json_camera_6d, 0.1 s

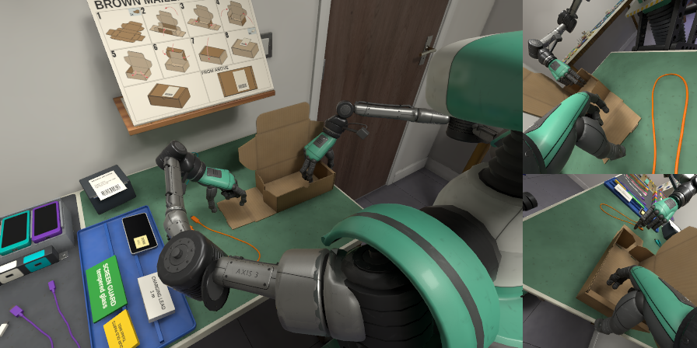R 192 -2 955, 13 73 67, -87 41 -27, 66, tips 15 6 125, 23 87 126, 6 87 125, -10 40 66, -21 39 59. L -96 92 838, 13 76 64, -98 19 -3, 45, tips 15 -4 125, 15 -86 121, 6 -44 75, -10 -40 66, -21 -39 60. Base. Camera 1502, -2 -77 -64
{"right": {"position": [0.192, -0.002, 0.955], "rotation": [0.475, 0.543, -0.692, -0.870, 0.410, -0.274], "gripper": 0.066, "thumb": [0.015, 0.006, 0.125], "index": [0.023, 0.087, 0.126], "middle": [0.006, 0.087, 0.125], "ring": [-0.010, 0.040, 0.066], "little": [-0.021, 0.039, 0.059]}, "left": {"position": [-0.096, 0.092, 0.838], "rotation": [0.145, 0.621, -0.770, -0.981, 0.190, -0.032], "gripper": 0.045, "thumb": [0.015, -0.004, 0.125], "index": [0.015, -0.086, 0.121], "middle": [0.006, -0.044, 0.075], "ring": [-0.010, -0.040, 0.066], "little": [-0.021, -0.039, 0.060]}, "base": [0.000, 0.000, 0.000]}

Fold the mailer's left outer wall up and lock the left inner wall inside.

{"right": {"position": [0.190, 0.004, 0.959], "rotation": [0.475, 0.552, -0.685, -0.870, 0.412, -0.271], "gripper": 0.066, "thumb": [0.015, 0.006, 0.125], "index": [0.023, 0.087, 0.125], "middle": [0.006, 0.086, 0.125], "ring": [-0.010, 0.040, 0.066], "little": [-0.021, 0.039, 0.059]}, "left": {"position": [-0.095, 0.098, 0.843], "rotation": [0.145, 0.622, -0.769, -0.981, 0.190, -0.032], "gripper": 0.041, "thumb": [0.015, -0.006, 0.121], "index": [0.015, -0.078, 0.109], "middle": [0.006, -0.044, 0.075], "ring": [-0.010, -0.040, 0.066], "little": [-0.021, -0.040, 0.059]}, "base": [0.000, 0.000, 0.000]}
